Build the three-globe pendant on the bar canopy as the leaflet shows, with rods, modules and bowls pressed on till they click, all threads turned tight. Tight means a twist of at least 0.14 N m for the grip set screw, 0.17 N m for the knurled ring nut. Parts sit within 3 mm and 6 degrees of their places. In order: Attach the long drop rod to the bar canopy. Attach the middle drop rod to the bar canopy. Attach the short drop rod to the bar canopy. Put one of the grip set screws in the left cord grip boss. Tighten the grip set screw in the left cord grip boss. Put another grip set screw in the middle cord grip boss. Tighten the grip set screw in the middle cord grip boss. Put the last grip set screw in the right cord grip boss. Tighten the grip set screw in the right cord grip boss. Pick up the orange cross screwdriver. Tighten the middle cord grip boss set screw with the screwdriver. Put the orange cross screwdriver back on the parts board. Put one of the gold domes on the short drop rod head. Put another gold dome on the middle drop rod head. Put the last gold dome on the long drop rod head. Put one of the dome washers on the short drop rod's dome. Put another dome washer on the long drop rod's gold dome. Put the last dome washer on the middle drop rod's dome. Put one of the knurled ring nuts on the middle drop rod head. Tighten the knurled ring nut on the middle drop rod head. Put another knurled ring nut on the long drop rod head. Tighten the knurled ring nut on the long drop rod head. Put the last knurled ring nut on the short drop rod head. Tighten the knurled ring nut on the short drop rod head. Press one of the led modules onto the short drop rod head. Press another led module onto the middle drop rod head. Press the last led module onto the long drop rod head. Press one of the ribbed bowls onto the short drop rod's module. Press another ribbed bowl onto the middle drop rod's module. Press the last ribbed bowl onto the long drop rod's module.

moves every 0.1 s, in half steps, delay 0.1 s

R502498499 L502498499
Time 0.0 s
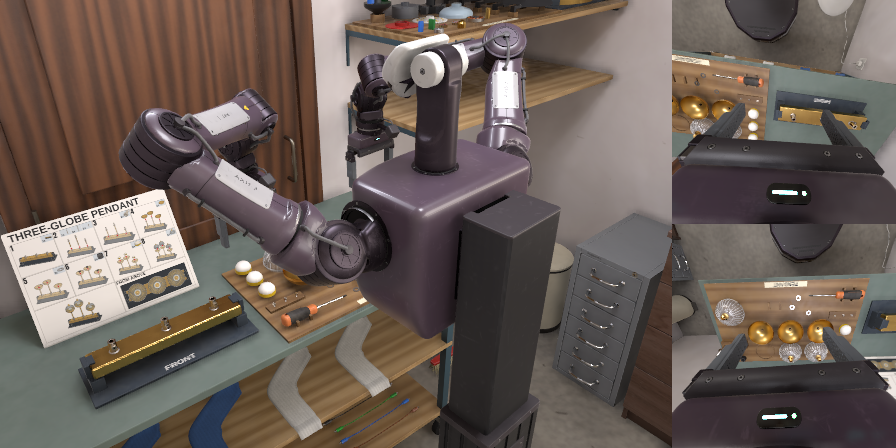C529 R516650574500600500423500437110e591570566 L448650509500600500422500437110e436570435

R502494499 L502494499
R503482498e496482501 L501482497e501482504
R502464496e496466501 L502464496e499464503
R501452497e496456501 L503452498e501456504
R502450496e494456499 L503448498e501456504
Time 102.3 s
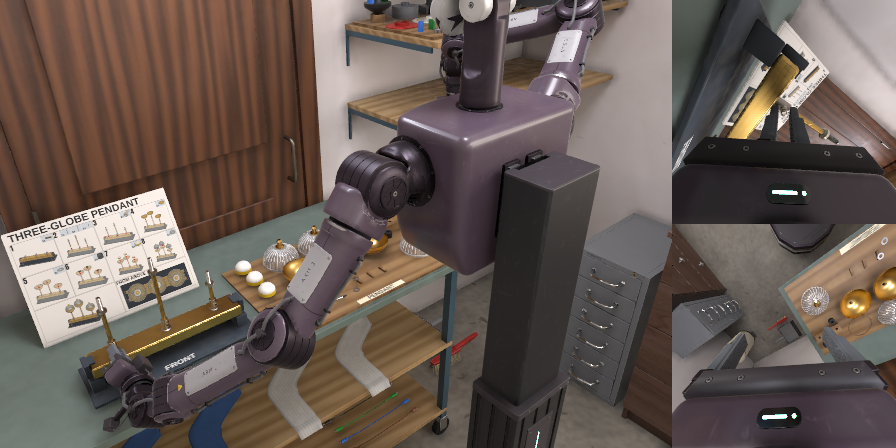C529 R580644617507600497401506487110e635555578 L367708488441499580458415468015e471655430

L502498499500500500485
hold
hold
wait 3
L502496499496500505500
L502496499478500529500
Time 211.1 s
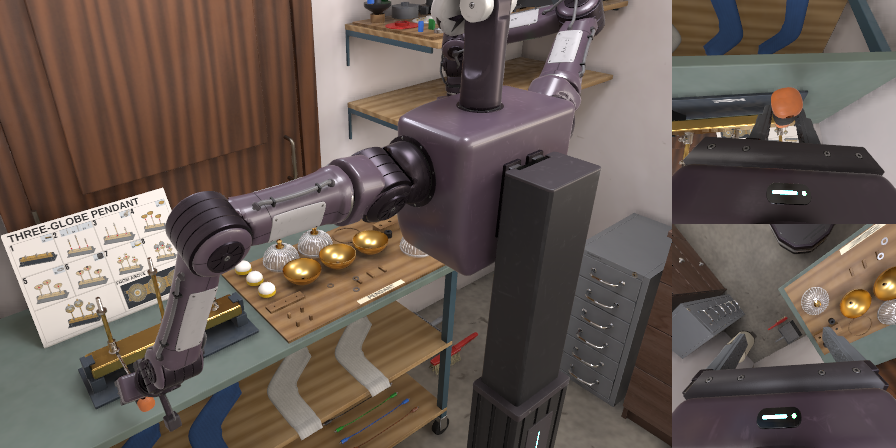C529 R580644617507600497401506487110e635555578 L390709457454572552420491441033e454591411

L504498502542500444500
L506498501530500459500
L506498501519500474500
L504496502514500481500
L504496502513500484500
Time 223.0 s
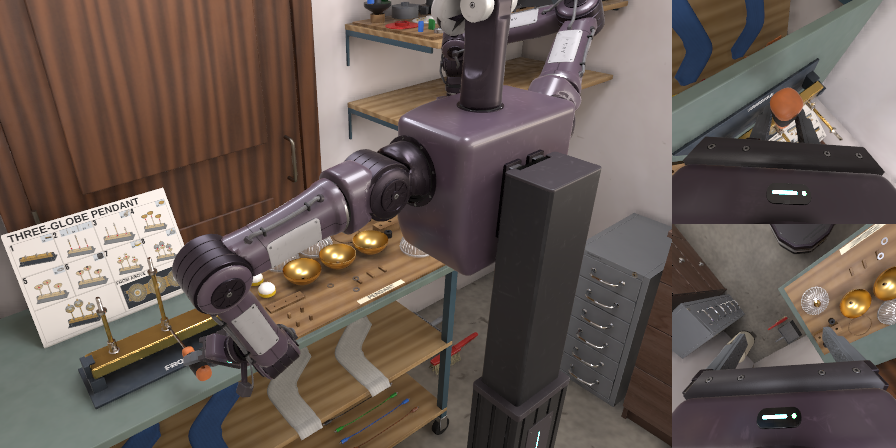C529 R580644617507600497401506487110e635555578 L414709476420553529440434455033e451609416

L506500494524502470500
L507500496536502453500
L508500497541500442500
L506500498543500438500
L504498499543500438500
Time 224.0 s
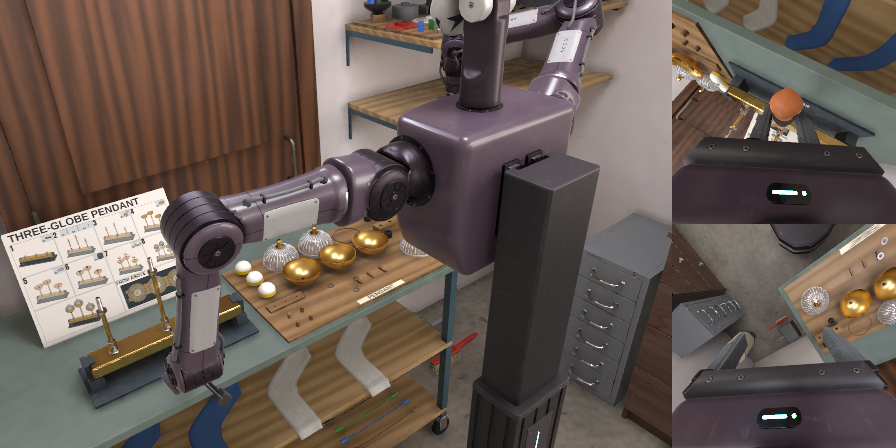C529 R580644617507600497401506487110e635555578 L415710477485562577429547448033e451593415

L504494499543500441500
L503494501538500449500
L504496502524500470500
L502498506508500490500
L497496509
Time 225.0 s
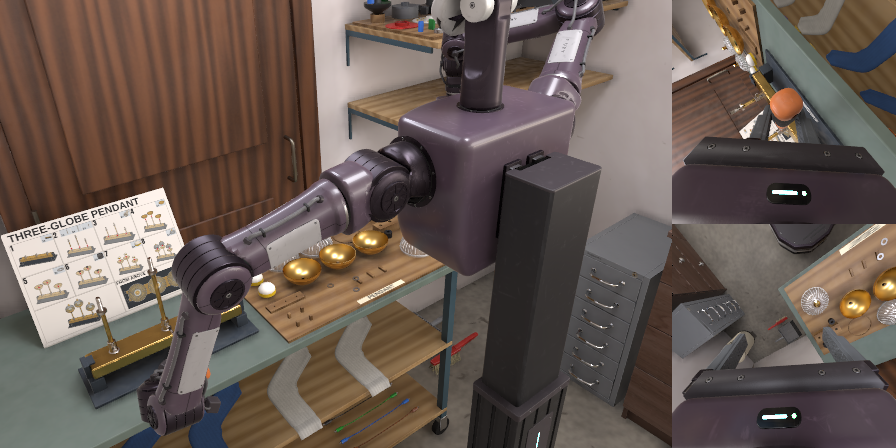C529 R580644617507600497401506487110e635555578 L415709477500548588445573460033e451607416

L496498505479500533500
L496498505481500529500
L496496505489500519500
hold
hold
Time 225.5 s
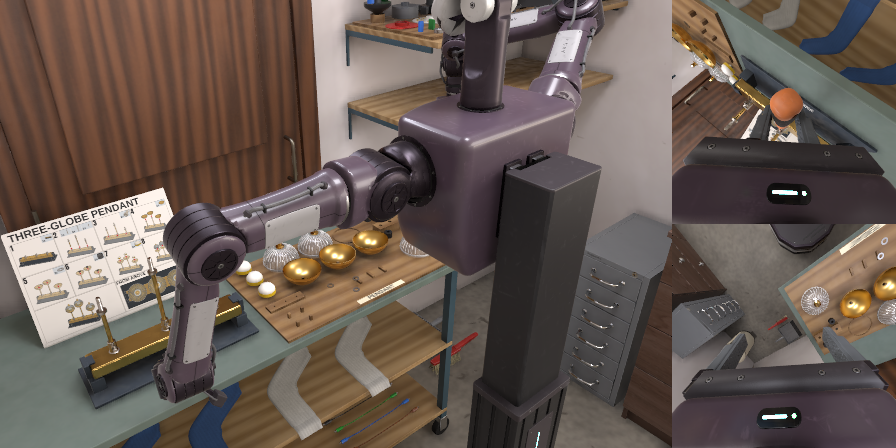C529 R580644617507600497401506487110e635555578 L415710477490559580432555451033e451597415

hold
L497498507490500518500
L497498507479500530500
L497496507484500523500
hold
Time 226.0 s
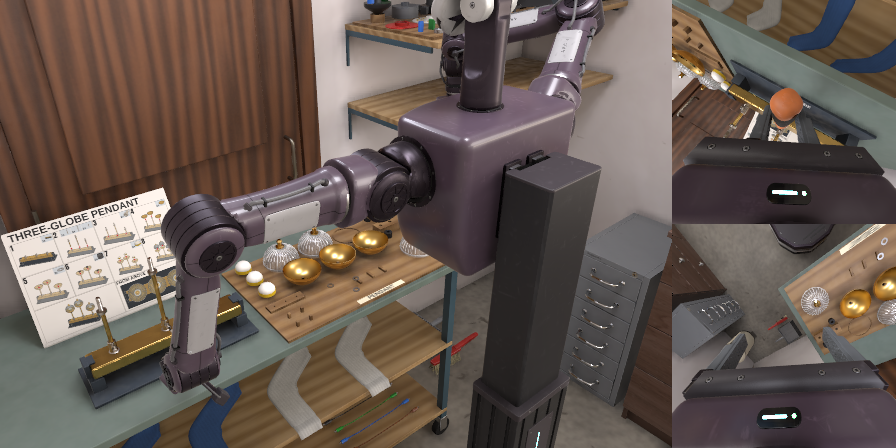C529 R580644617507600497401506487110e635555578 L415710477482565574426541446033e451594415

hold
hold
hold
hold
L497496507489500517500
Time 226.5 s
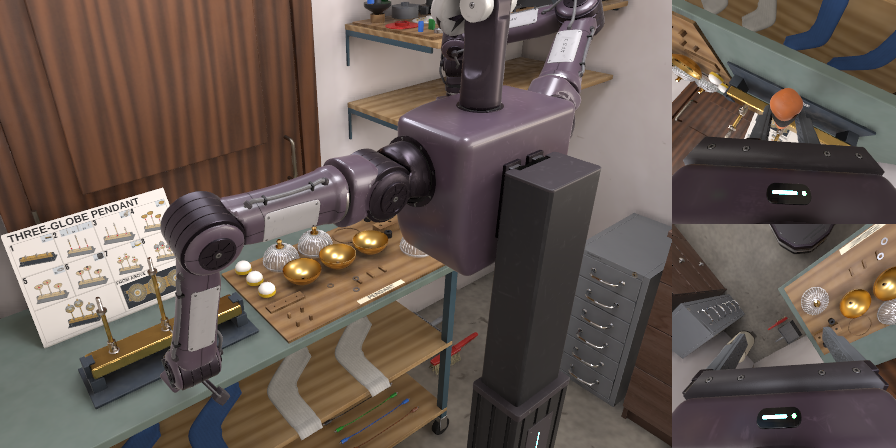C529 R580644617507600497401506487110e635555578 L415710477481565574426539446033e451593415

L497496507479500530500
L497496507486500523500
L497496507497500509500
hold
hold
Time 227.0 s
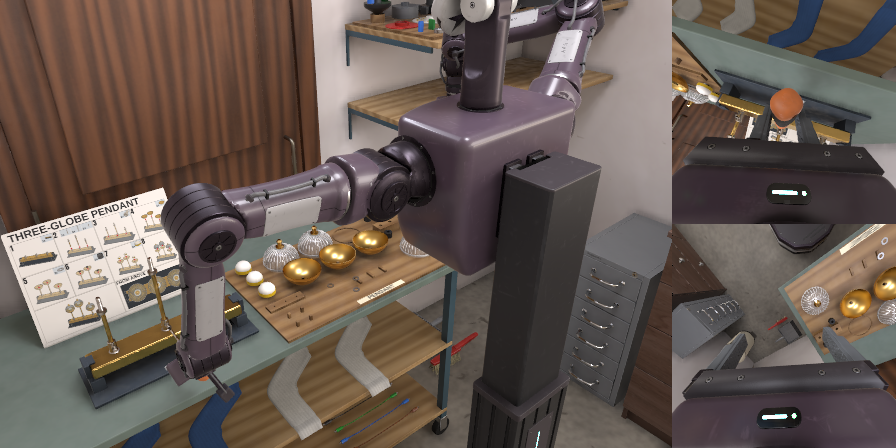C529 R580644617507600497401506487110e635555578 L414710477471569566422523442033e452590415

hold
hold
L497496507490500518500
L497496507480500532500
L496496505485500521500
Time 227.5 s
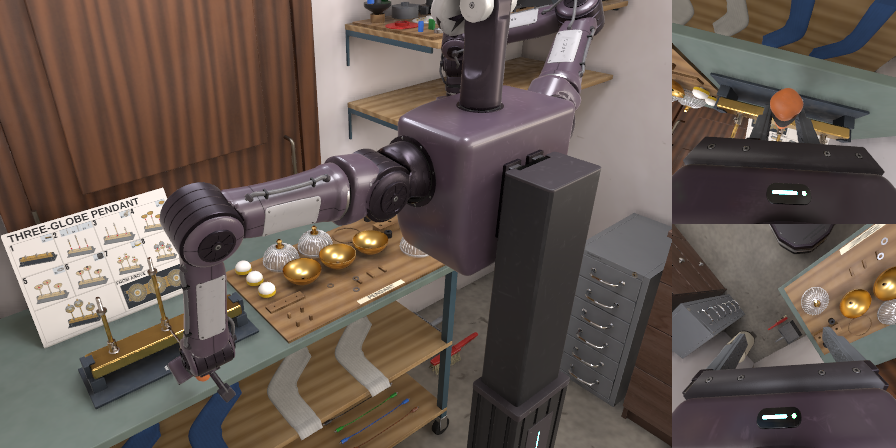C529 R580644617507600497401506487110e635555578 L414710477465570562420513441033e452590415

L496496505495502508500
hold
L497496507
hold
hold
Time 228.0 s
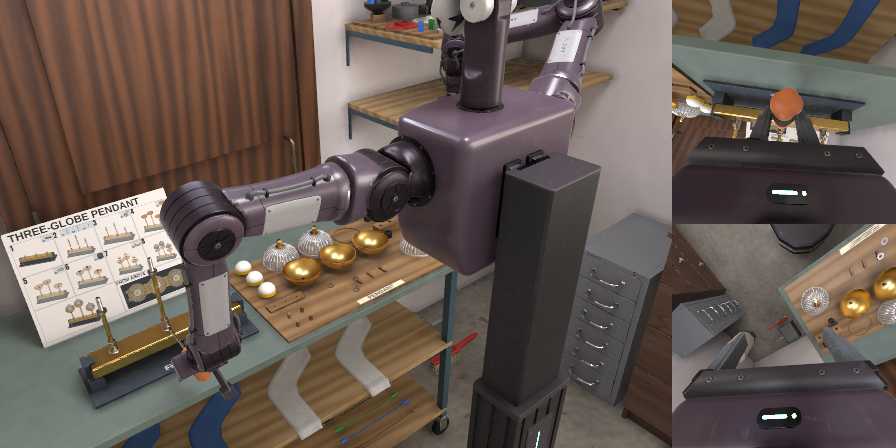C529 R580644617507600497401506487110e635555578 L414710477462571560419506441033e452589415

L497496507490500518500
L497496507480500532500
L497494507485500524500
hold
hold
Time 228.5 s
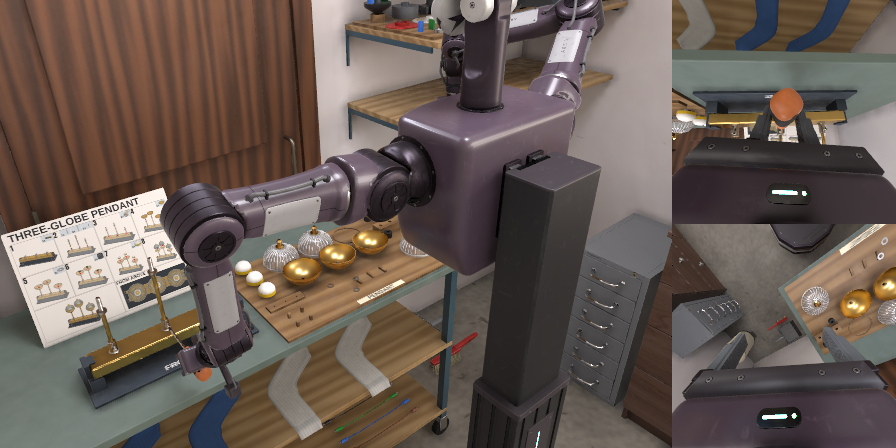C529 R580644617507600497401506487110e635555578 L414710477452570552420489441033e452590415

L496496505490502518500
L496496505480502532500
L497496507485500524500
hold
hold
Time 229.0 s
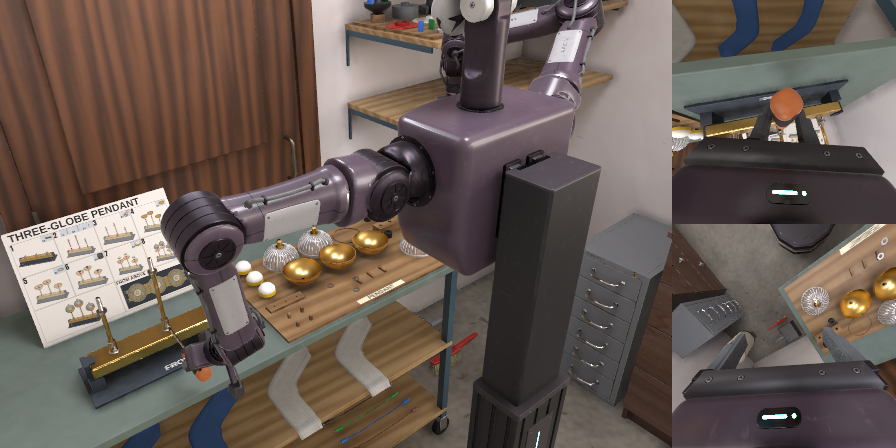C529 R580644617507600497401506487110e635555578 L414710477442568545423472443033e451593415

L497494507497502507500
L497494507495502510500
hold
L497496507
hold
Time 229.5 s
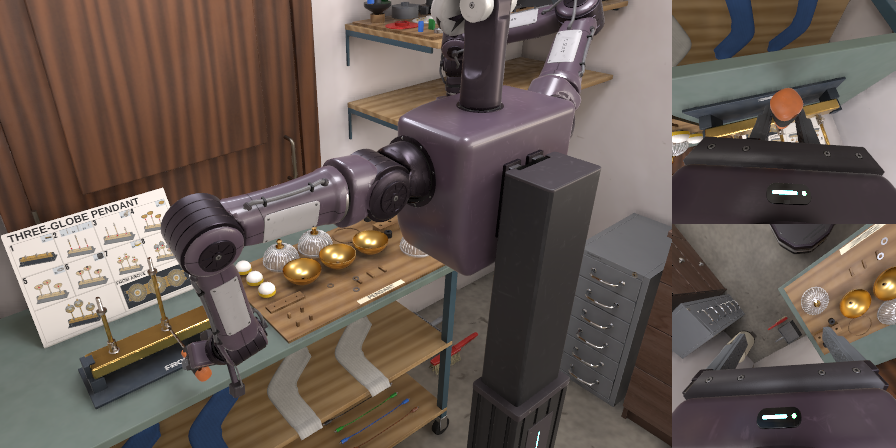C529 R580644617507600497401506487110e635555578 L414710476440567543424468444033e451594415

hold
L501496504502502499500
L504496502506502494500
hold
hold
hold
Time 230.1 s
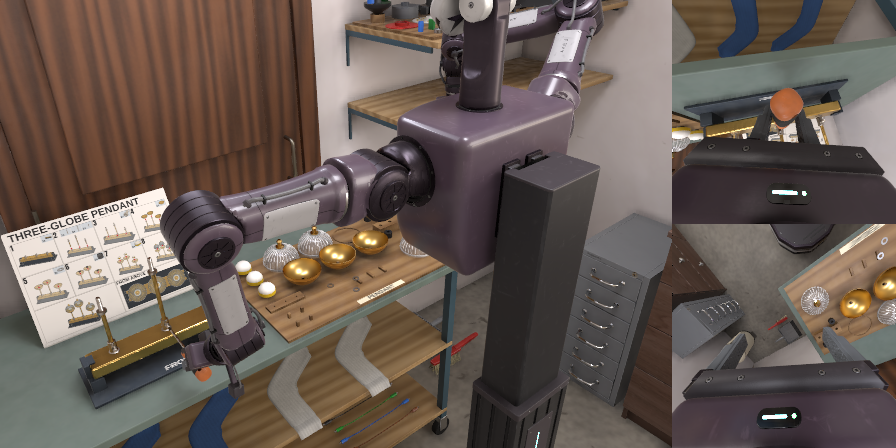C529 R580644617507600497401506487110e635555578 L414710477442568545423472443033e451593415

L501496504499500506500
L499498506495500510500
L497496507491502515500
L496496505488502518500
L496496505490502514500
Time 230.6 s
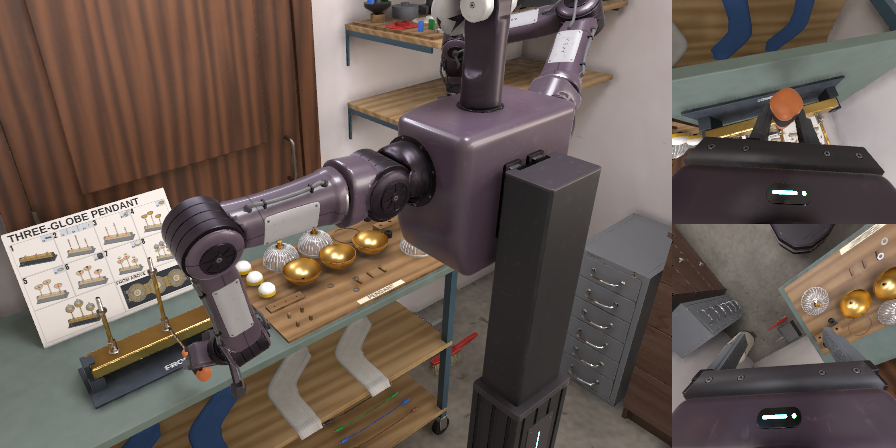C529 R580644617507600497401506487110e635555578 L414710477438566542425465444033e451595415

hold
hold
L498496501503500498500
L502496499508500490500
L502496499507500493500
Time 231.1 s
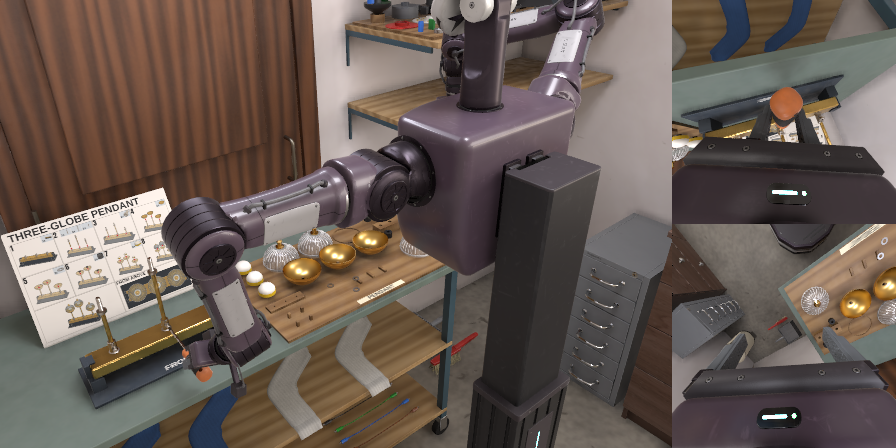C529 R580644617507600497401506487110e635555578 L414710477439567543424467444033e451594415

L502496499503500498500
hold
hold
L512496485
L526496471503500501500
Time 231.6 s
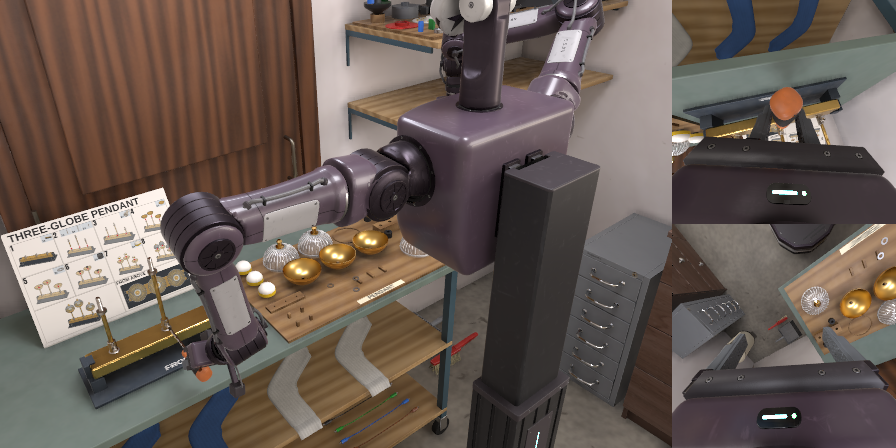C529 R580644617507600497401506487110e635555578 L415710476440567544424469444033e451593415

L549498468507500496500
L567498478513502487500
L581500500519502478500
L594502523525500469500
L594504541526500464500
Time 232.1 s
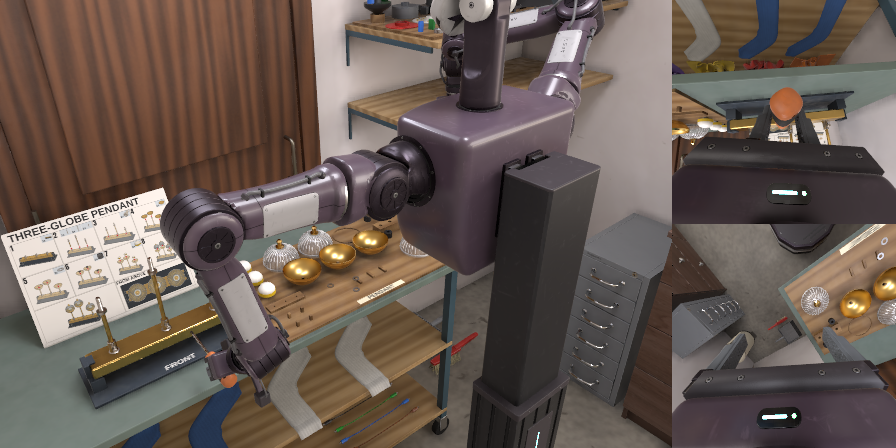C529 R580644617507600497401506487110e635555578 L431710473449568552420486441033e451592415

L583502553524502463500
L554500558519502471500
L524500556513502480500
L501498542
L490498525503500498500
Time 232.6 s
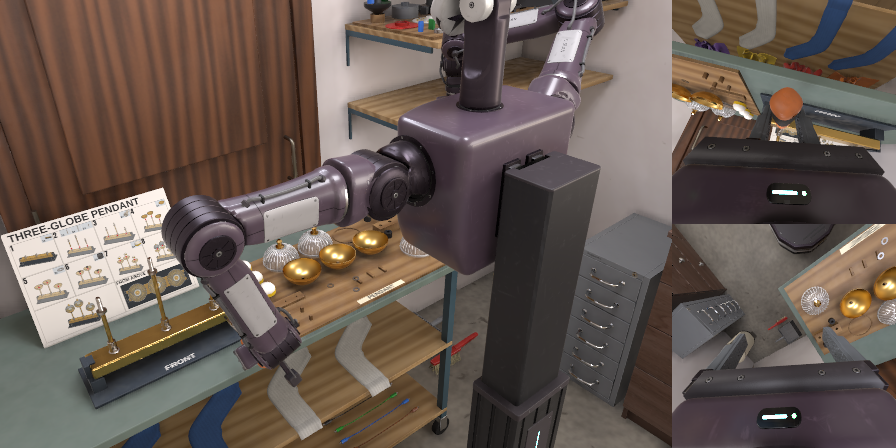C529 R580644617507600497401506487110e635555578 L446711487468569565420518442033e451594415

L492498513
L498498501500500500500
hold
hold
hold
hold
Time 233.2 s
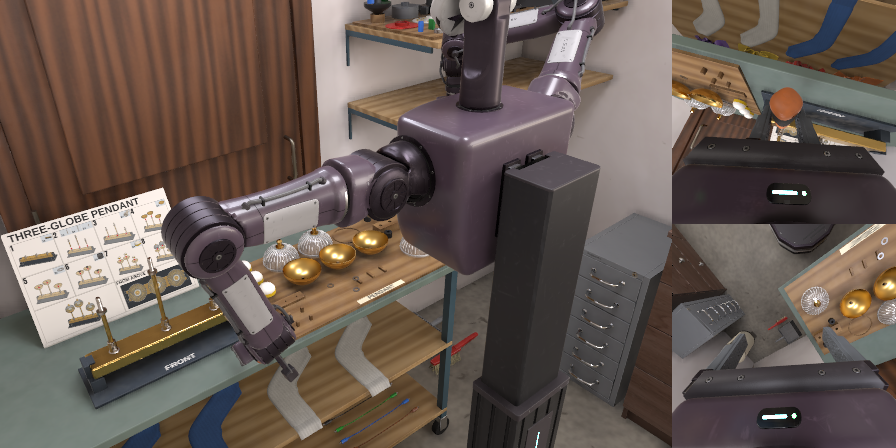C529 R580644617507600497401506487110e635555578 L444711490469569565421518442033e451595415

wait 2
L494496509498500501500
L486492519
L486492519499502498500
L488494515
L489496512
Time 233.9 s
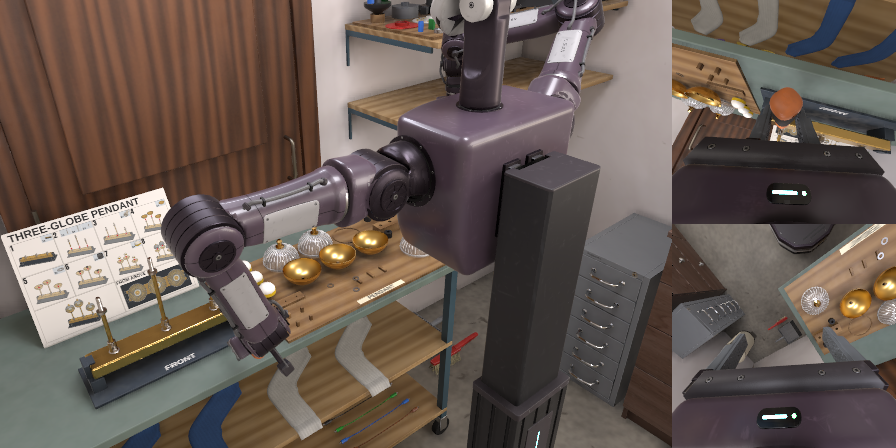C529 R580644617507600497401506487110e635555578 L442710493469570565420518443033e451594415

L492498510498500504500
L496500505489500517500
L498500501479500530500
L498500501475500535500
L498500501475500535500
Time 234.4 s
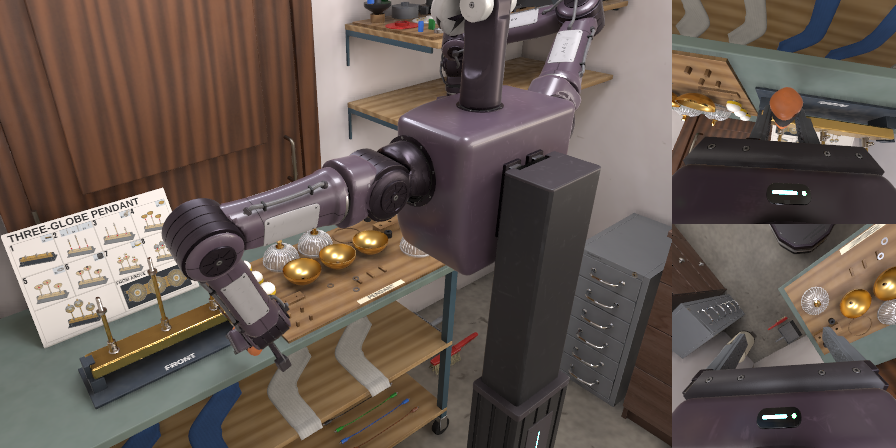C529 R580644617506600497401506487110e635555578 L440710495461571559419504442033e451597415

L498498501474500536500
L498498501475500538500
L498498501476500537500
L498496501476500533500
L500496500484500520500
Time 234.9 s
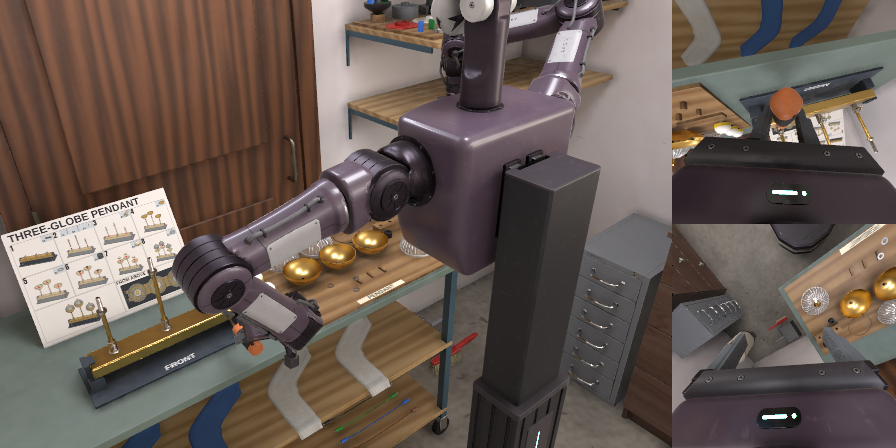C529 R580644617507600497401506487110e635555578 L439710495437566541425463445033e452613416

L500498500494500509500
hold
hold
L498498501494502509500
L498498501490502514500
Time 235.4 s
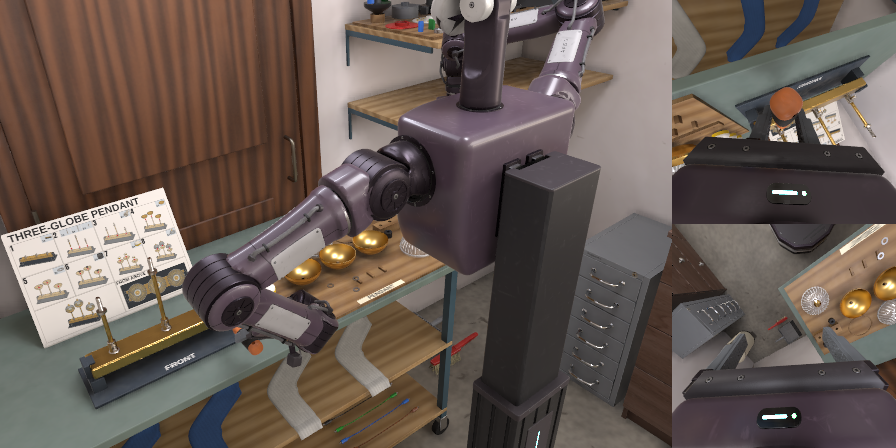C529 R580644617507600497401506487110e635555578 L439709495431563537429453448033e453620417

L500498500493500512500
hold
hold
L497498499496502505500
hold
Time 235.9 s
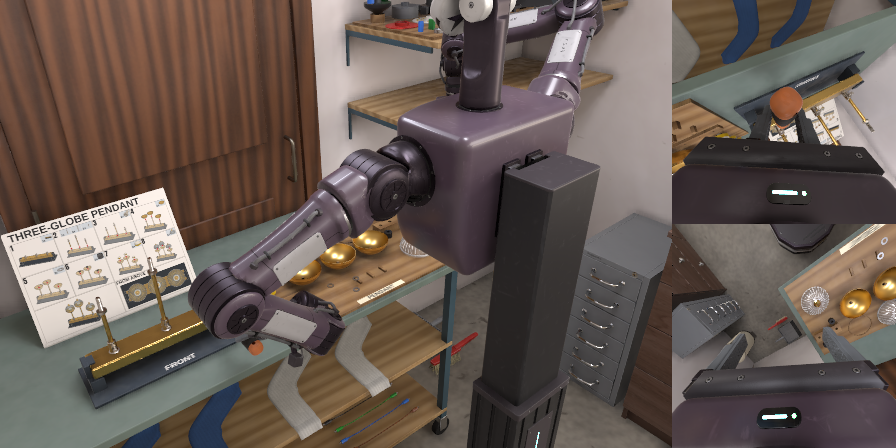C529 R580644617507600497401506487110e635555578 L439710495428561534431448450033e454625418

hold
L500498500500502500500
L502498499503502498500
L503500501503500498500
hold
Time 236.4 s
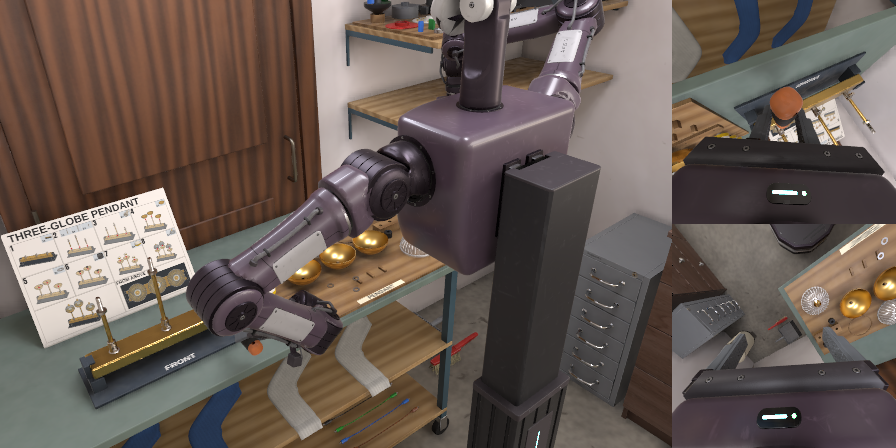C529 R580644617507600497401506487110e635555578 L439709495429562535430449450033e454623418

hold
hold
L514498481
L527496473500506500500
L538492504502522503500
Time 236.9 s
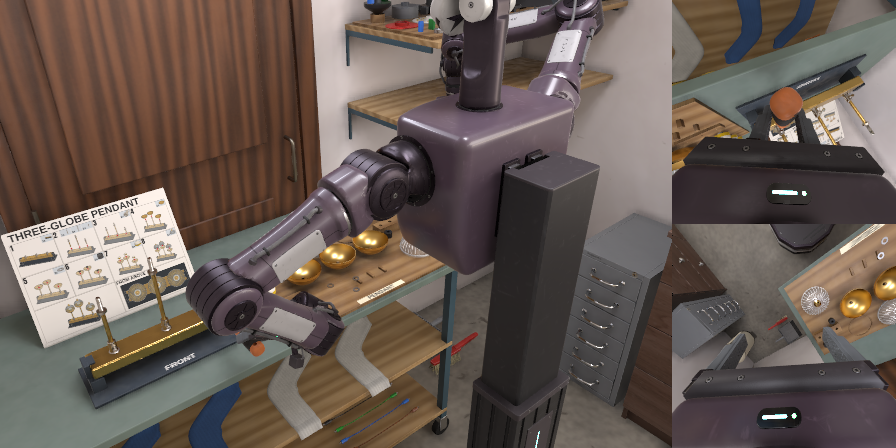C529 R580644617507600496401506487110e635555578 L441710493430562536430450450033e454623418

L544490553505540504500
L544496589507552503500
L541504607506558501500
L543512610502560499500
L548516607501562497500
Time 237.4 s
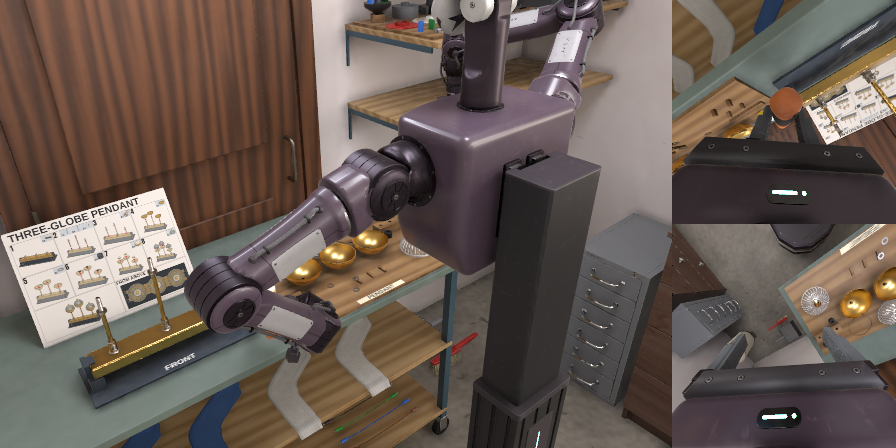C529 R580644617507600497401506487110e635555578 L452709513451558565416449482033e453622418

L556518600497568492500
L562522591492574488500
L556522571484576482500
L547520550476574478500
L530508524469568470500e475510564
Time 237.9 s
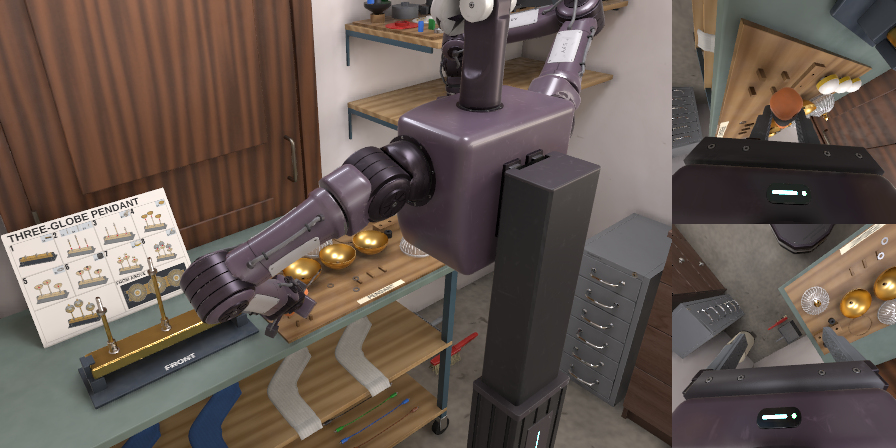C529 R580644617507600497401506487110e635555577 L467716538507566574420460544033e450623425

L513494498461560466500e473508580
L498486487463544469500
L495490484470526476500
L494496487481514486500
hold
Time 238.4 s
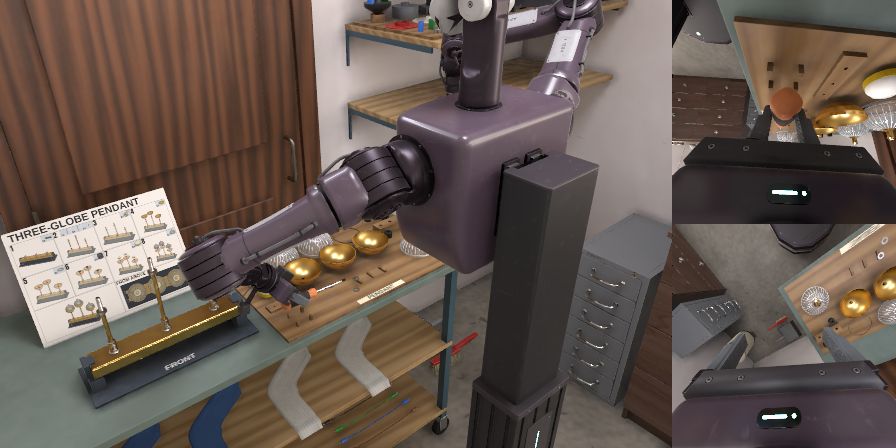C529 R580644617507600496401506487110e635555577 L469715538552575541441497580033e444626442

hold
L501500497499500498500
hold
hold
hold
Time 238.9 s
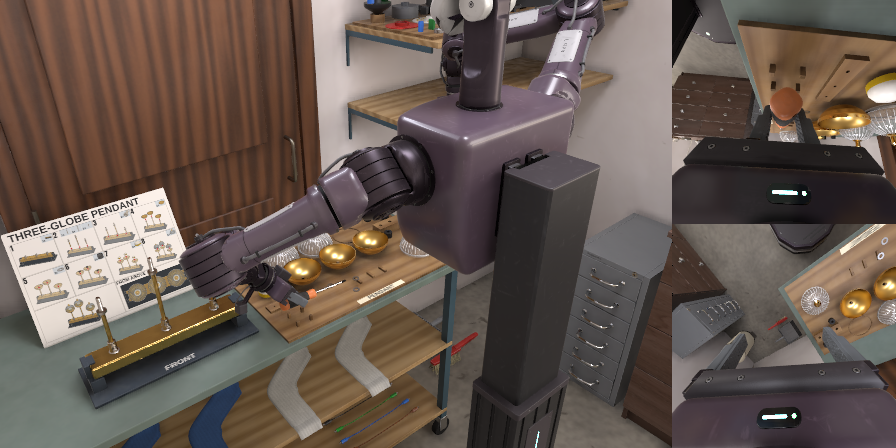C529 R580644617506600497401506487110e635555577 L469715537554575538442500581033e444627445

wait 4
L501498497
hold
L501498497
hold
hold
L503520498
L504540499502500499500
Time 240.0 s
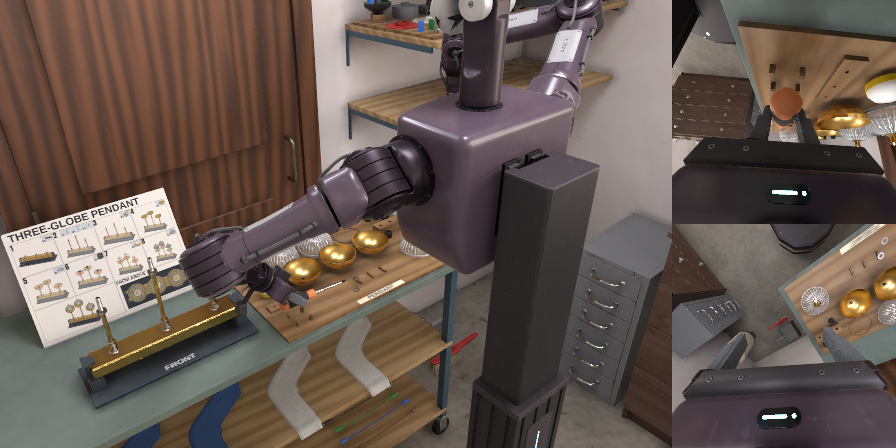C529 R580644617507600497401506487110e635555577 L468716537554575539442500581033e444627446

L504544499
L503540501
L502532499
L501522497
hold
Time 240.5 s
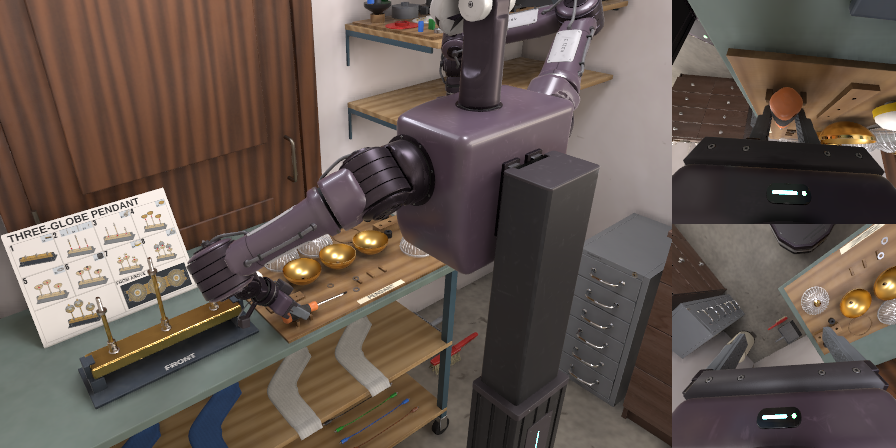C529 R580644617507600497401506487110e635555577 L469727537555574539442500581033e446632449

L501504497
hold
hold
L501504497500500500513
hold
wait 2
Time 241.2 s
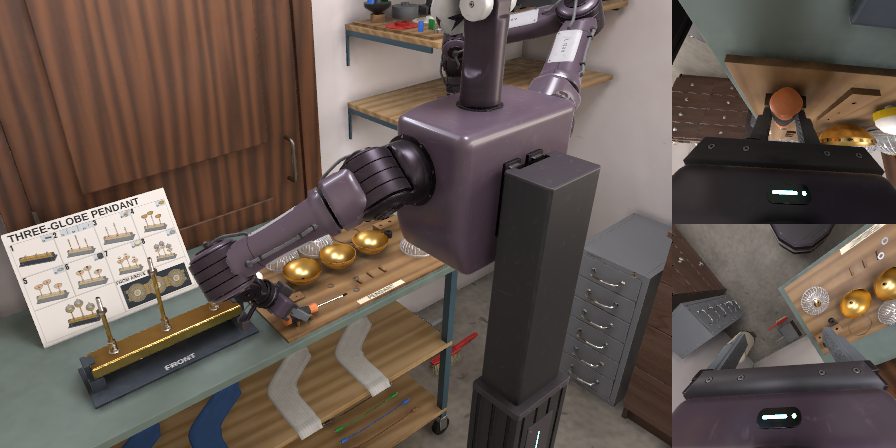C529 R580644617506600497401506487110e635555578 L469727537555574539442500581033e446632449

hold
hold
hold
hold
hold
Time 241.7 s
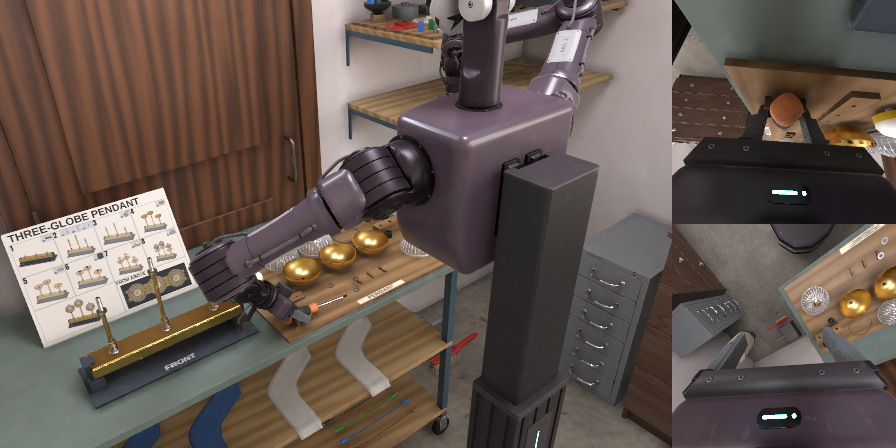C529 R580644617507600497401506487110e635555577 L469728537555574539442500581046e446633449

L502478499
L502458499
L500444500
L507440503499502503490
L529454526498518508500
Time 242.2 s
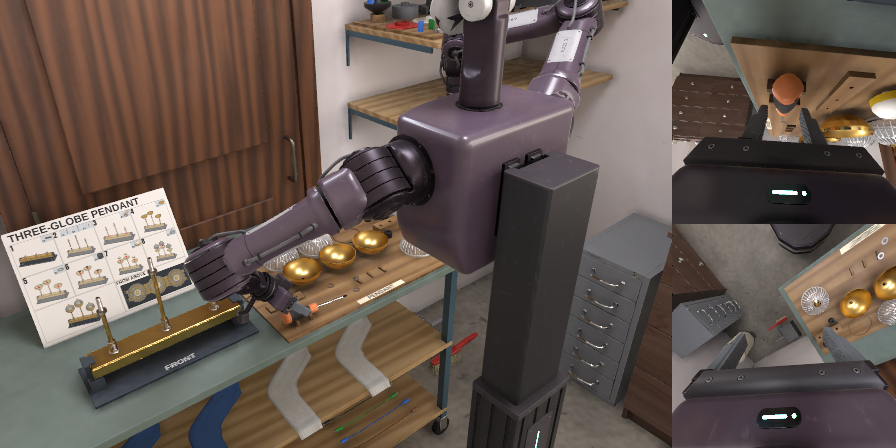C529 R580644617507600496401506487110e635555577 L469720537555574539442500581046e445629446

L548472552497536517500
L549490568494550530500
L534500571492558543500
L500500567492560553500e516474649
L467494560493558559500
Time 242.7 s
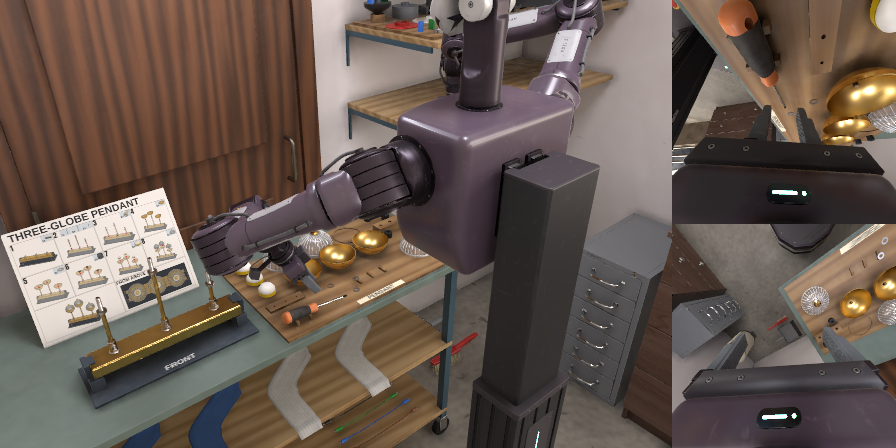C529 R580644617507600497401506487110e635555578 L478714551547587517475494597036e444629469

L446484549494546557500
L441482538497534550500
L451488527498524537500
L468496516498514523500
L484500505
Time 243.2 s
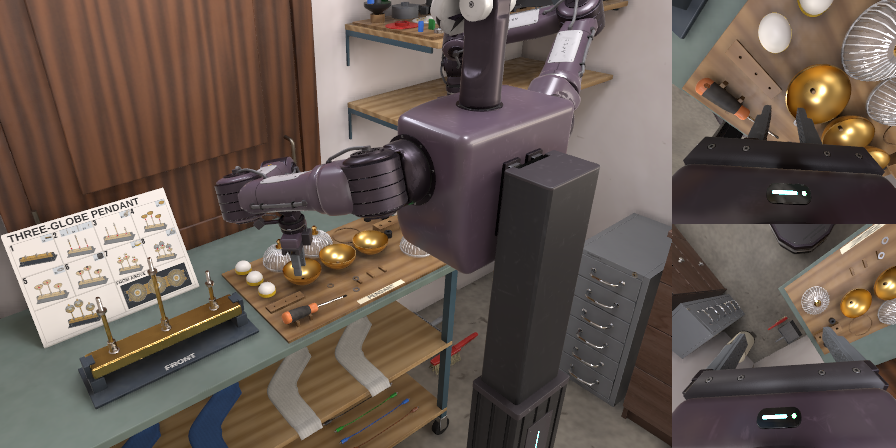C529 R581644617506600497401506487110e636555577 L465711566503600501519499598036e451619497

hold
L498500497501500502500
hold
L501498497500500500500
hold
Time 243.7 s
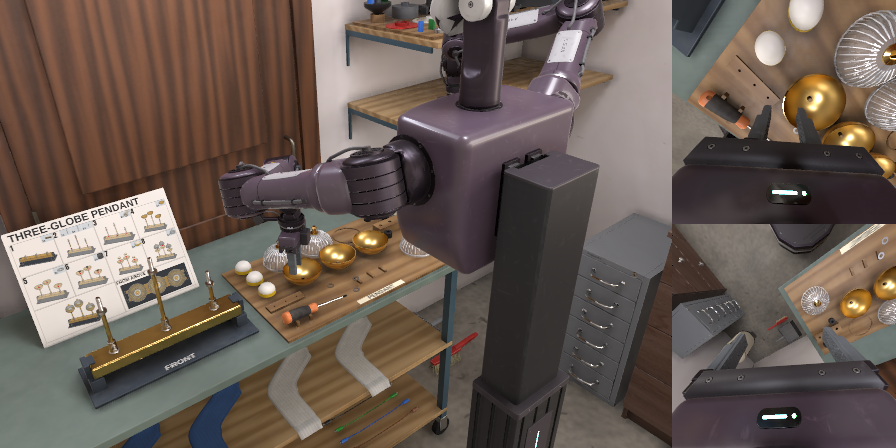C529 R581644617506600496401506487110e636555577 L464711566500600500520500598036e451618497

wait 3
L499500496
hold
L499500496
hold
hold
L499514496500500500484
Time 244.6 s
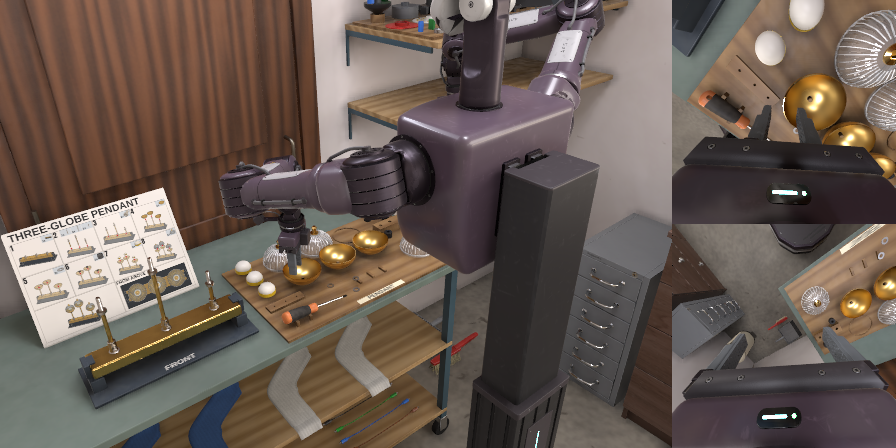C529 R581644617506600496401506487110e636555577 L464711566500600500520500598036e451618497

L501530494
L502534496
L501532497
L501526497
L501518497
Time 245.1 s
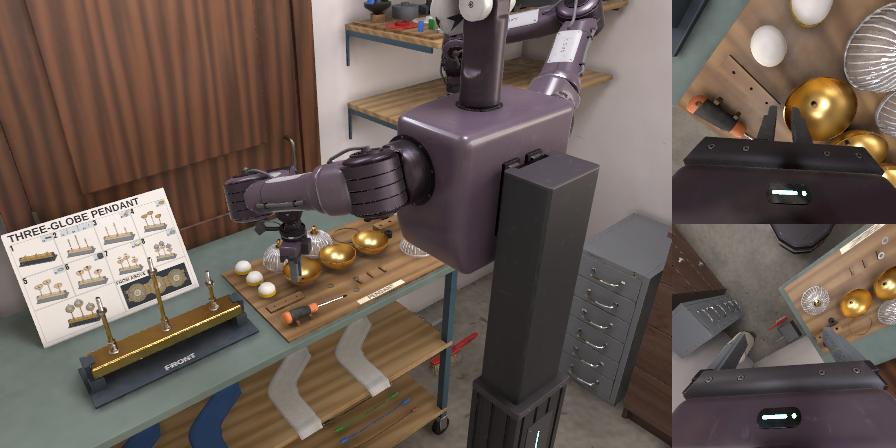C529 R581644617506600496401506487110e636555577 L464719566500600500520500598020e453622498

L499510496
L499502496
hold
L501498497500500500480
hold
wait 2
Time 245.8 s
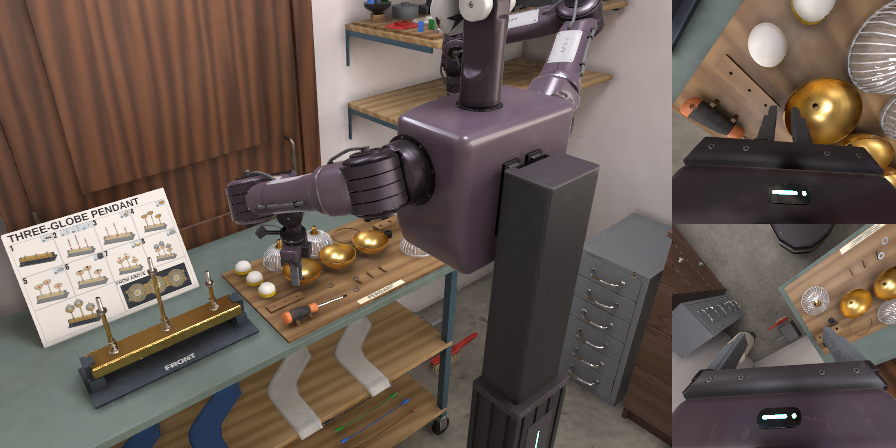C529 R581644617506600496401506487110e636555577 L464721566500600500520500598020e454623498

hold
hold
hold
hold
L498476497
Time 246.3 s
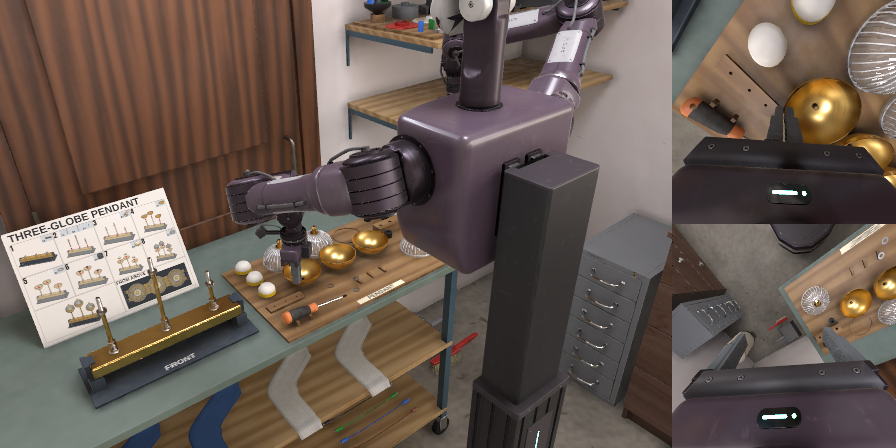C529 R581644617506600496401506487110e636555577 L464721566500600500520500598003e454623498

L497452495500498500500
L486434485500496500500
L475422476502492499500e469452475
L459418462502488499500e463430469
L446422454499484498500e466422463
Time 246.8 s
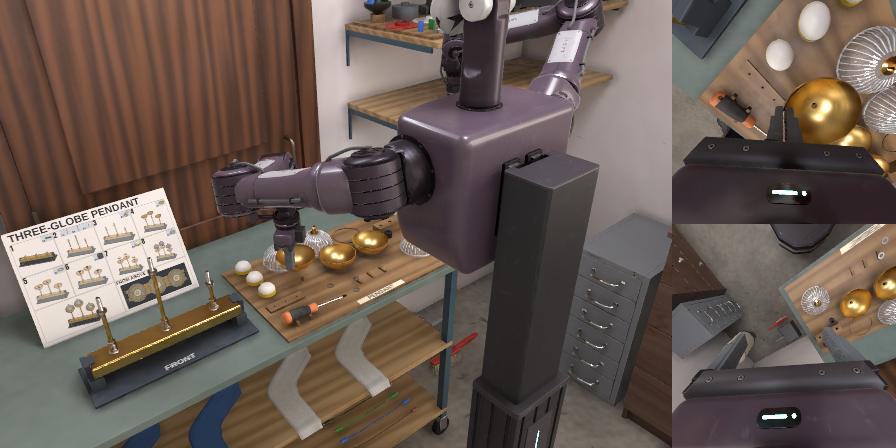C529 R581644617506600496401506487110e636556577 L458703561499600501514499599003e446611491

L437428448499480498500e470424455
Re493498504 L436434446500480500500e477428453
L434438443500480500500e484432450
L431442442499480498500e489432450
L428444442500480500500e494444454
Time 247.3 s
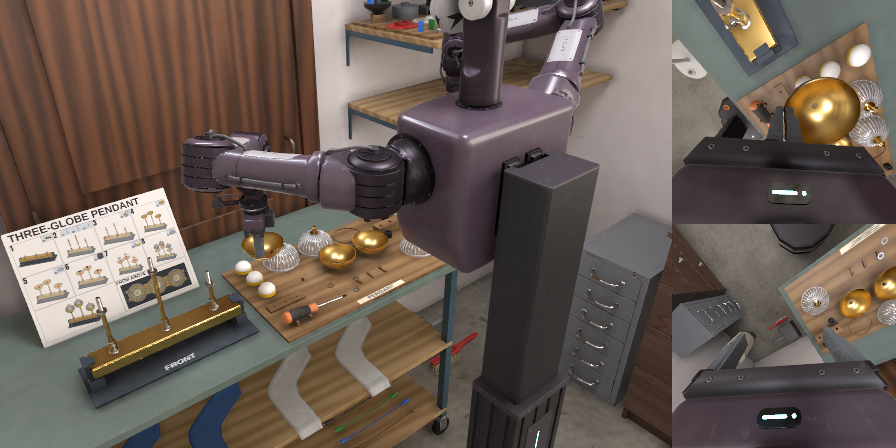C529 R580644617506600496401506487110e636555578 L442687548500600500497500600003e440595479

L431446442498480501500e494466451
L436450446500480500500
L445462452500482500500e499484465
L461472466500488500500e502478482
L474480479498492501500
